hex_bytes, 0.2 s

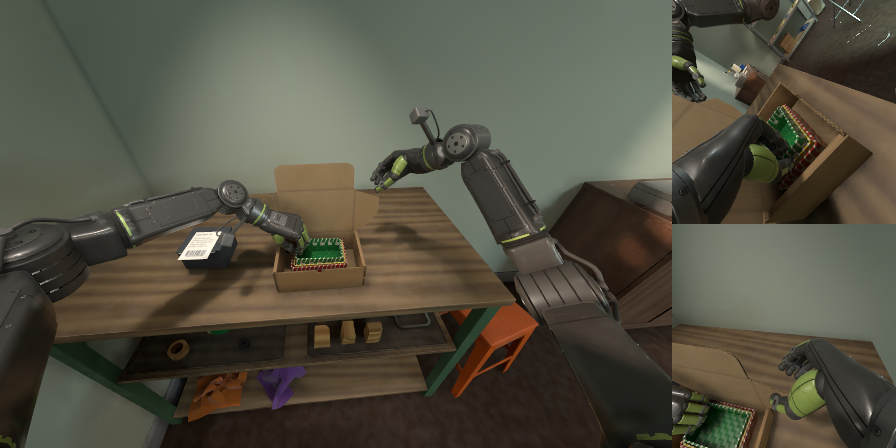R 110 274 538, -64 77 1, -1 -2 100, 36, tips 15 21 124, 21 72 125, 4 73 125, -12 73 122, -27 75 109. L -111 441 456, 15 97 20, -99 13 10, 0, tips 15 -39 124, 20 -54 125, 4 -52 125, -13 -50 121, -28 -50 110. Base. Head 0 37. Camera 512, 0 61 79, 100 0 0

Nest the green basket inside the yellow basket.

7767D57E980E8088329F68008008008008008008008008008008008008008008007FD7E87EB800800800FF080186881A8027B08157FF7D48087FE7D58057FE7EA800800800800800800
